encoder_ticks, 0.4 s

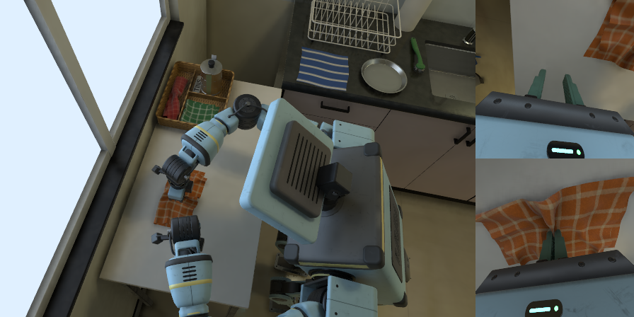R joints 127 15 -97 77 -85 86 -118, 581 -54 14, 0 0 -100, -1 -100 0, 3. L joints 134 38 -89 107 101 -95 69, 490 155 103, 0 -1 -100, -1 -100 1, 35. Torso joints 310. Base. Camera 368 420 1183, 3 -50 -87, -98 -19 7
3498,2218,949,2924,1079,3023,706,3,3577,2477,1039,3262,3196,969,2836,35,310,0,0,2048

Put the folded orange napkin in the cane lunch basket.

3537,2218,976,2918,1108,3069,702,4,3577,2477,1039,3261,3196,969,2836,35,310,0,0,2048
